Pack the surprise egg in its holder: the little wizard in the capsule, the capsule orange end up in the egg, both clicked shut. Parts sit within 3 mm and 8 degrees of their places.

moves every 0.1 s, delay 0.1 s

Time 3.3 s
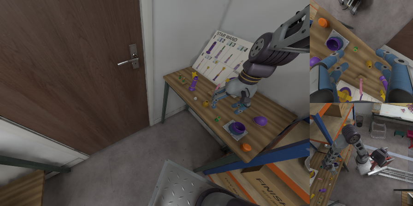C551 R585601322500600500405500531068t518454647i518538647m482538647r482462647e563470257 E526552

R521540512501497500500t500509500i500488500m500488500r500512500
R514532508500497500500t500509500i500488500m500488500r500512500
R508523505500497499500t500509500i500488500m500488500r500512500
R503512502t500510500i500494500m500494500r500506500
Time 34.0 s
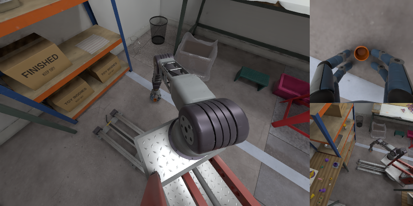C562 R501749394497599485401500515046t518469647i518531647m482531647r482469647e513601365 E475562

Rt500509500i500491500m500491500r500509500
Rt500510500i500489500m500489500r500511500
Rt500511500i500488500m500489500r500511500
Rt500502499i500498499m500498499r500502499
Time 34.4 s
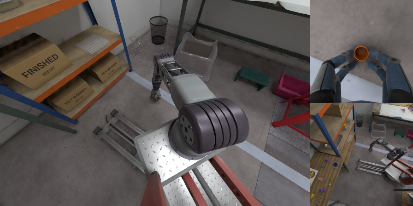C562 R501749394497599485401500515030t518478648i518524648m482520647r482481647e513601365 E475562

Rt500505498i500493497m500496498r500504498
Rt500508496i500487494m500493496r500507496
Rt500510496i500485494m500490496r500510496
Ri500486496
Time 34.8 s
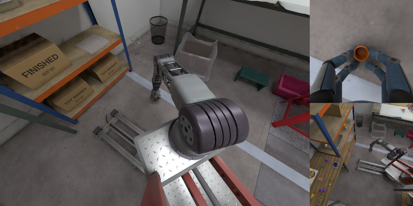C562 R501749394497599485401500515029t518478646i518522646m482512643r482488643e513601365 E475562

Rt500511497i500485496m500495499r500505499
hold
hold
R500494500499500498500
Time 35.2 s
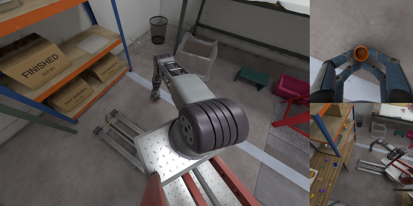C562 R501749394497599485401500515028t518478647i518523647m482509642r482491642e513601365 E475562

R499485500498500496500
R498472499496501493500
R497463497494501490500
R496453498494501486500
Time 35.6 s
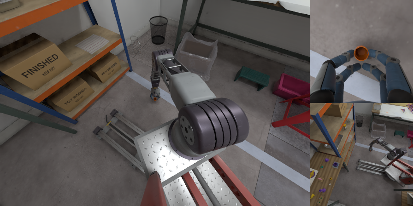C562 R501737393508597479402512516028t518478647i518523647m482509642r482491642e509593367 E475562

R496447498495501484500
R495443497497501482500
R495443497499501481500
R495444496501500480500
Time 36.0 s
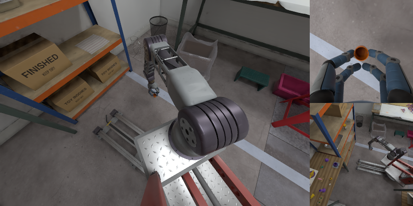C562 R500717392528593476407533517028t518478647i518523647m482509642r482491642e499575366 E475562

R496445496503500480500
R495446496505499481500
R496447496507499481500
R496449496509498482500
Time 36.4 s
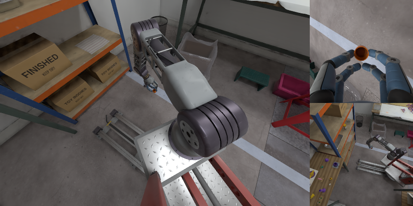C562 R499692391554582485420557520028t518478647i518523647m482509642r482491642e488559362 E475562

R496450496511498484500
R496451496513497485500
R496452495514496486500
R496454495515495488500
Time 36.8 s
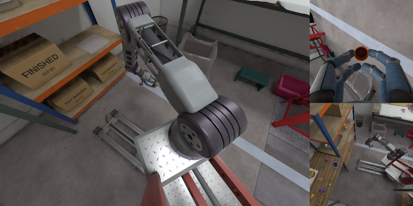C562 R498671390570571502431567528028t518478647i518523647m482509642r482491642e480544354 E475562

R497455496515495490500
R497456496516495491500
R498457495517495492500
R498458495518494494500
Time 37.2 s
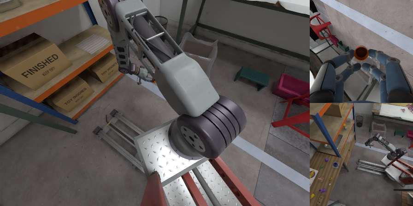C562 R497655389576562521436567538028t518478647i518523647m482509642r482491642e475530346 E475562

R498459495518493495500
R497460496517492497500
R498460496517492498500
R499460496518492500500
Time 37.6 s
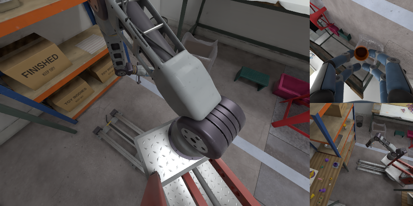C562 R497636387574549546433557547028t518478647i518523647m482509642r482491642e473518337 E475562

R499462496518491501500
R499463496517491502500
R499464496516491504500
R499463496516490505500
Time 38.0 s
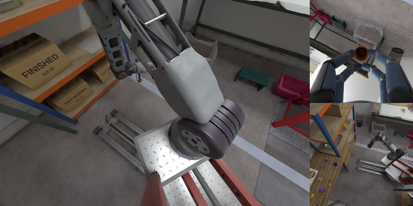C562 R496622387566540563425544550028t518478647i518523647m482509642r482491642e474506329 E475562

R499464496515490506500
R500465496515490507500
R500465496514489508500
R500466496514489508500
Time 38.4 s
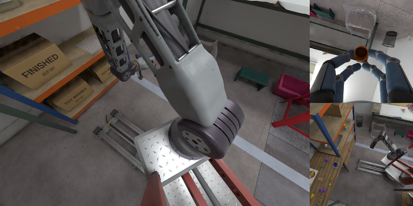C562 R495606385550530581413523544028t518478647i518523647m482509642r482491642e479496322 E475562

R500466497513489509500
R500469497511489509500
R500472498509490509500
R500477498508491508500
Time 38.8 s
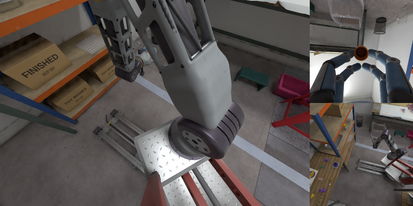C562 R495594385535524591406508534028t518478647i518523647m482509642r482491642e486487316 E475562

R500482499506493506500
R500490499503496503500
hold
hold
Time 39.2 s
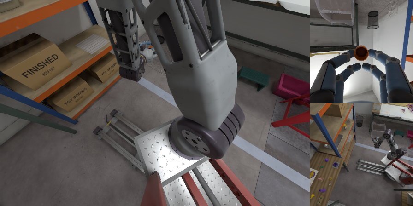C562 R494589384528521594404500528028t518478647i518523647m482509642r482491642e489483314 E475562

hold
hold
hold
R501500501
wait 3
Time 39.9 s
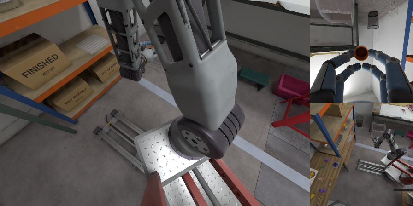C562 R495590385528521594404500528028t518478647i518523647m482509642r482491642e489483315 E475562

R500499500
R500496500e499496501
R500492500e498492502
R499487501e497487503
R500484501e497483503
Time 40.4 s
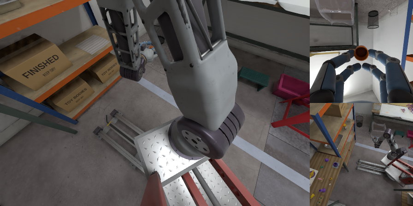C562 R495589384528521594404500528028t518478647i518523647m482509642r482491642e489483314 E475562

R500479500e498479503
R500475500e499475501
R500471500e501472499
R500473500e500474500
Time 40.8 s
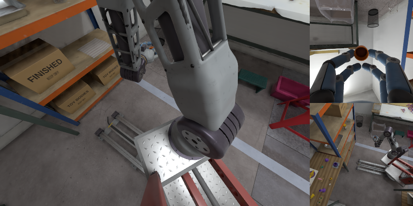C562 R496588382528521594404500528028t518478647i518523647m482509642r482491642e490481313 E475562

R500477500e498477502
R500479500e497479503
R500478500e497478502
R500477499e498477502
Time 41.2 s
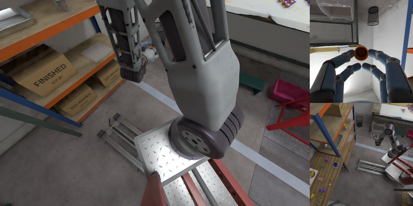C562 R496588381528521594404500528028t518478647i518523647m482509642r482491642e490480312 E475562

R500477499e498477502
R500477500e499477501
R500478500e499478501
R500477500e500478500
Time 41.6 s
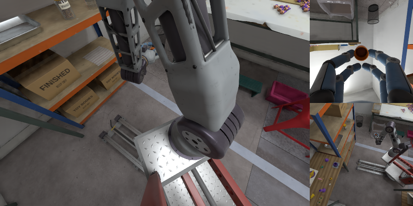C562 R497588380528521594404500528028t518478647i518523647m482509642r482491642e490480312 E475562

R500478500e499478501
R500477500e499478500
R500479499e498479501
R500477499e500478500
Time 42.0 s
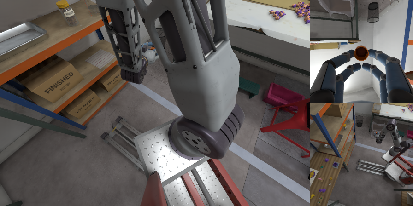C562 R497588380528521594404500528028t518478647i518523647m482509642r482491642e490480312 E475562

R500477500e500478499
R501476500e501477499
R500477500e500478499
R500478500e500478499
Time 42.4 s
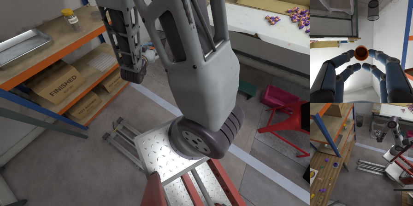C562 R497588380528521594404500528028t518478647i518523647m482509642r482491642e490480312 E475562

R500477500e501478498
R501477499e502478498
R500477499e502478498
R500478500e501479498
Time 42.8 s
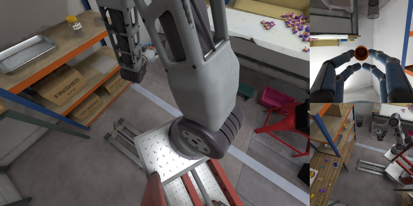C562 R496588381528521594404500528028t518478647i518523647m482509642r482491642e490481312 E475562

R500477500e502478498
R500478500e502479498
R500480500e501481499
R500484501e499484501
